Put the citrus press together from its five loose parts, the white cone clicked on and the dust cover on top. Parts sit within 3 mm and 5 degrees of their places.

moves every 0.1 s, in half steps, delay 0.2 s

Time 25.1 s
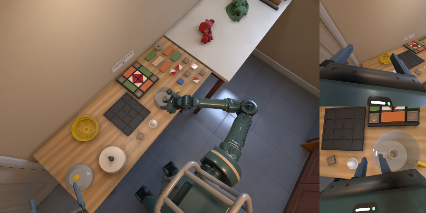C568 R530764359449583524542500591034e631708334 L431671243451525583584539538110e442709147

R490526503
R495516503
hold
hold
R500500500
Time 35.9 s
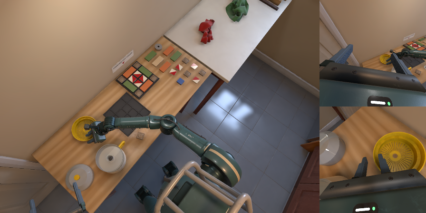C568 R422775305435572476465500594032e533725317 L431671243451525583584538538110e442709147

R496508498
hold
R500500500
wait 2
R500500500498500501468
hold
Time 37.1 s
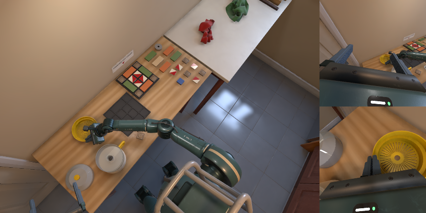C568 R420778304435572476465500594002e530728312 L431671243451525583584538538110e442709147

R500478500
R500458500
R501436502
R503420501
R506416499500502500500
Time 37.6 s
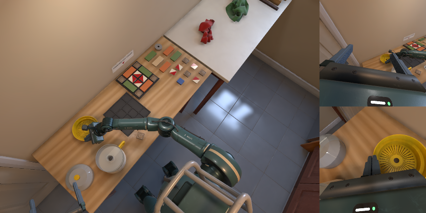C568 R420772304435572476465500594001e531725314 L431671243451525583584538538110e442709147

R516418495500504500500
R533420490500506500500
R556424484500508500500
R575438478500510500500
R586448473500512500500
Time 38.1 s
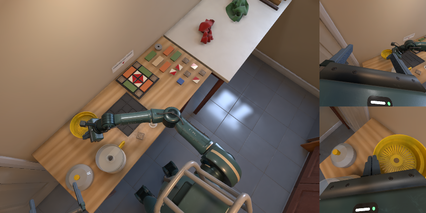C568 R425749302434572478469500595001e535713323 L431671243451525583584538538110e442709147

R592456472500514500500
R599464471500514500500
R599472471499514498500e566466534
R592480472497514499500e555468524
R585486474500514500500e548478519
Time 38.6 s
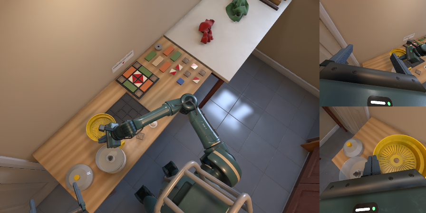C568 R448738296432572487480500598001e553702336 L431671243451525583584538538110e442709147

R565492481500510500500
R540496489500506500500
R518500494
R505500497
hold
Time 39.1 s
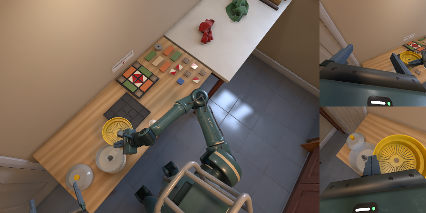C568 R468734290430571494491500600001e565697341 L431671243451525583584539538110e442709147

R500500500
hold
hold
R496500486
R491500468
R482500448503500501500
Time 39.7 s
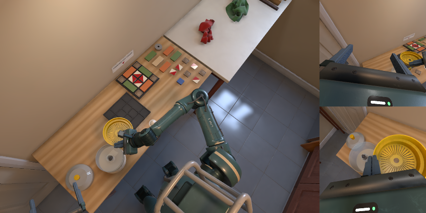C568 R468734290430572494491500600001e565697341 L431671243451525583584539538110e442709147

R477500432505500501500
R474500423505500501500
R474500423505500501500
R477502428505500501500e437484455
R480508433
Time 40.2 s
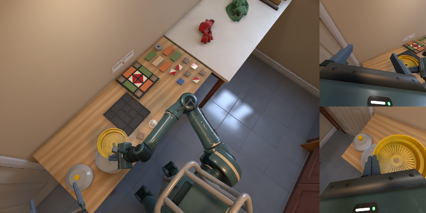C568 R463734273430571496491497600001e551695335 L431671243451525583584539538110e442709147

R484518449503500501500
R490526467
R495526484501500502500
R500528496
R502528499
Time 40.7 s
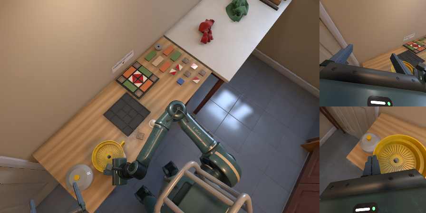C568 R458738259430571498491494599001e537695324 L431671243451525583584539538110e442709147

R500526500
R500524500
R500518500
R500510500
hold
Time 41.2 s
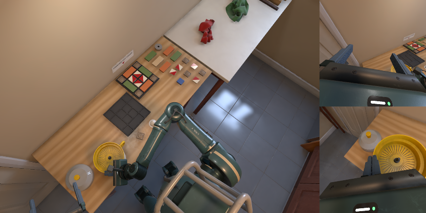C568 R458745259429571498491494599001e536700324 L431671243451525583584539538110e442709147

hold
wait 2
R500500500500500500540
R500500500500500500540
R500500500500500500540
R500500500498500501540
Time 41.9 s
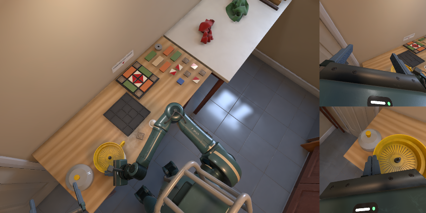C568 R458746259429571498491493599004e536700324 L431671243451525583584538538110e442709147

R500500500498500501540
hold
hold
hold
hold
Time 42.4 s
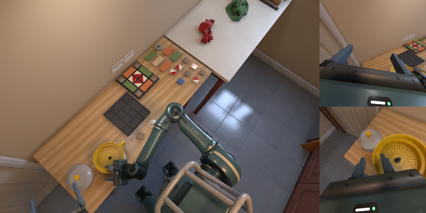C568 R458746259429571498491494599049e536701324 L431671243451525583584538538110e442709147

hold
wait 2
R503492501
R505480501
R516466512500504500500
R532456528500510500500e523468517
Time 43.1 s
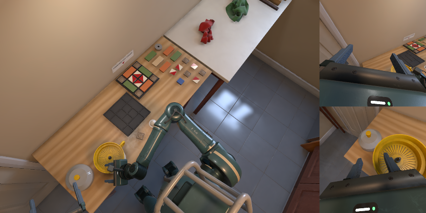C568 R458746259429571498491494599062e536700324 L431671243451525583584539538110e442709147

R549464548499518498500e540466530
R562480571496526498500
R567494584496532498500
R567500588498534497500
R566504587498532497500e571496540
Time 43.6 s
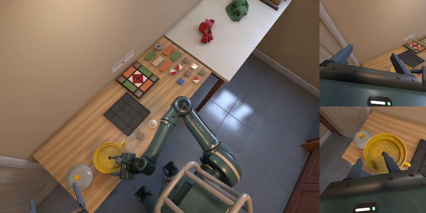C568 R469737269430571506504495600062e545694331 L431671243451525583584538538110e442710147

R569510587496532498500e575500533
R568522586496534498500e574512531
R566538582498532497500e571524526
R564550579498530497500e574528524
R562556575497528499500
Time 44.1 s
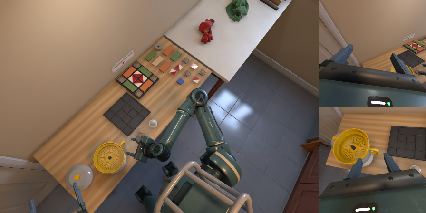C568 R486738291435573523532498595062e565695341 L431671243451525583584538538110e442709147

R559558574499528498500
R558560573498528497500
R559560570496528498500e573532502
R560560572496528498500e575528498
R556556569499526498500e569524495
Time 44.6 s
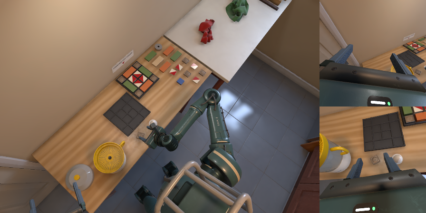C568 R504754314447575539559499581062e586705346 L431671243451525583584539538110e442709147

R547548558499522498500e556520493
R536536542499516498500e541510495
R522522526499510498500
R512510514500506500500
hold
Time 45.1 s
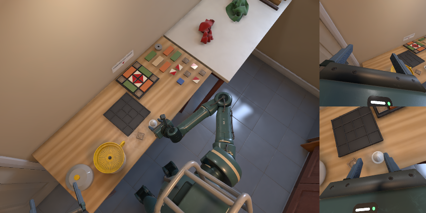C568 R518768330457577548575500566062e603710345 L431671243451525583584539538110e442709147

hold
hold
hold
hold
R497510502
R493520504
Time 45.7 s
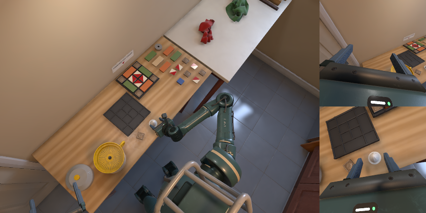C568 R520769332459577549577500564062e605711344 L431671243451525583584538538110e442709147

R488532507
R487540510
R488540511
R490534510
R492524507
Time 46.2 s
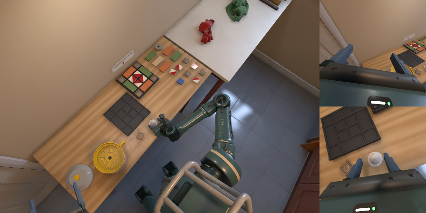C568 R517777334459577549577500564062e603714344 L431671243451525583584538538110e442709147

R496514505
R499506503
R500502500
hold
hold
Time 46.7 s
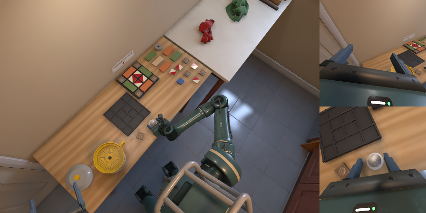C568 R516782335459577549577500564062e601717344 L431671243451525583584539538110e442709147

hold
R500500500499500498465 L500500500500500500460
L500500500500500500460
L500500500500500500460
L500500500500500500460
L500500500500500500464
hold
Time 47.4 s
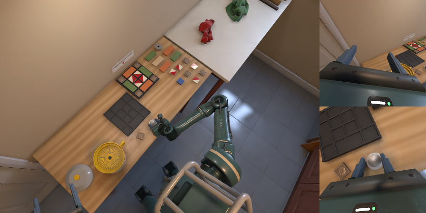C568 R516782335459577549577500564040e601717344 L431671243451525583584539538086e442709147

hold
hold
hold
hold
R500492500 L498508501499500498500
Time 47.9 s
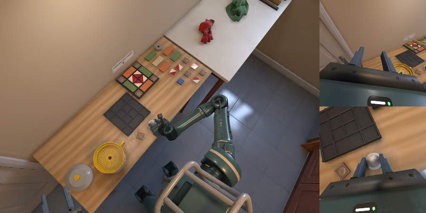C568 R516782335459577549577500564037e601717344 L431671243451525583584539538050e442709147

R500480500 L495522503497498495500
R495460496500496500500e501478502 L488546507495496491500
R486440487501492502500e496464505 L481574511491494484500
R474430476500486500500 L476594511489494481500
R458430459500476500500 L475606512488492479500
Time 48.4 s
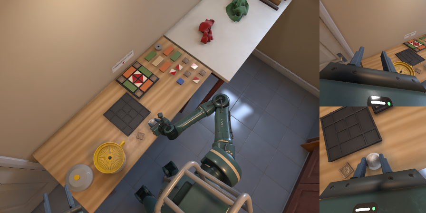C568 R515775335458577548575500566037e601715344 L430678245451530582585535539050e441712147

R447432448500470500500 L476612514486492476500
R442438443500466500500 L479610512484492477500
R441440442500464500500e453462502 L481610511484492477500e511526491
R440440440500464500500e452458500 L484612509486492476500e514522492
R442440439500464500500e455462498 L486612508487492477500
